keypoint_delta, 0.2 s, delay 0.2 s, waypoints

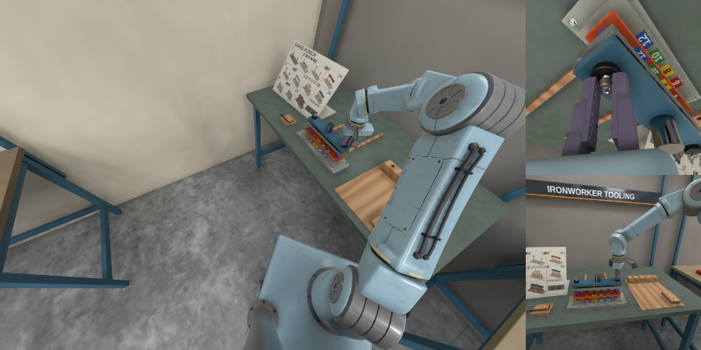R 350 551 526, 0 100 0, -100 0 0, 12. Camera 699, 0 84 54, 100 0 0

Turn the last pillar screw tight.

R503500505481500483520500515
